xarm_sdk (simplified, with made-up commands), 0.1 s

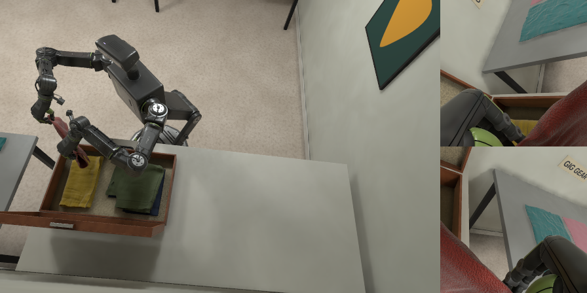R 478 -118 252, 0 0 -100, 99 17 0, 3, tips 14 32 124, 22 51 126, 5 50 127, -13 47 122, -28 49 109. L 477 107 254, -1 0 -100, -99 14 1, 3, tips 18 -32 124, 21 -50 126, 2 -48 126, -13 -47 122, -28 -49 109. Base. Camera 397 915 1516, -36 -27 -90, -74 66 10
right.set_servo_cartesian([478.1, -117.8, 251.9, -179.7, 0.2, 99.6])
right.set_gripper_position(27)
right.move_thumb(13.9, 32.0, 124.1)
right.move_index(22.2, 50.5, 125.7)
right.move_middle(4.8, 49.7, 126.9)
right.move_ring(-12.7, 47.2, 122.0)
right.move_little(-27.8, 48.5, 109.2)
left.set_servo_cartesian([477.2, 106.8, 254.4, 179.5, -0.2, -97.9])
left.set_gripper_position(24)
left.move_thumb(17.7, -31.7, 124.4)
left.move_index(21.3, -50.4, 125.7)
left.move_middle(1.8, -48.4, 126.2)
left.move_ring(-12.5, -47.2, 122.0)
left.move_little(-27.9, -48.6, 109.1)
base.move(0.0, 0.0, 0.0)

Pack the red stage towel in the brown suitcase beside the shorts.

right.set_servo_cartesian([476.4, -115.8, 253.2, -179.7, 0.4, 99.5])
right.set_gripper_position(0)
right.move_thumb(19.1, 67.9, 108.0)
right.move_index(18.5, 28.5, 114.8)
right.move_middle(5.0, 36.6, 120.0)
right.move_ring(-12.7, 47.7, 121.8)
right.move_little(-27.7, 48.5, 109.1)
left.set_servo_cartesian([475.4, 110.2, 255.0, 179.5, -0.3, -97.9])
left.set_gripper_position(3)
left.move_thumb(19.9, -68.3, 107.4)
left.move_index(18.5, -28.1, 115.1)
left.move_middle(5.5, -36.9, 119.7)
left.move_ring(-12.5, -47.9, 121.9)
left.move_little(-27.8, -48.6, 109.1)
base.move(-0.5, 0.9, 0.1)
